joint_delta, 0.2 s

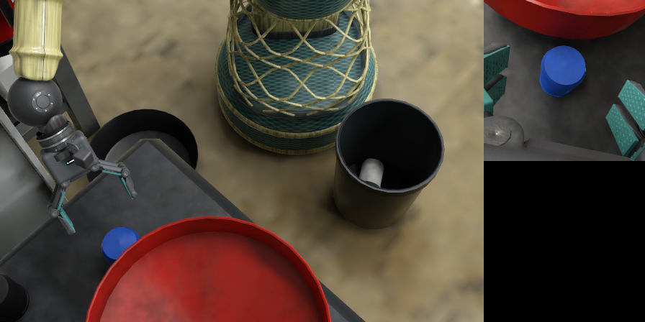R joints 155 25 -9 95 28 -33 105, 848 -426 909, 56 35 -75, 52 -85 -1, 112. Torso joints 355. Camera 1280 -143 1945, -45 -2 -89, 1 100 -4

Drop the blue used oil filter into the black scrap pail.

R485500507502504518496500
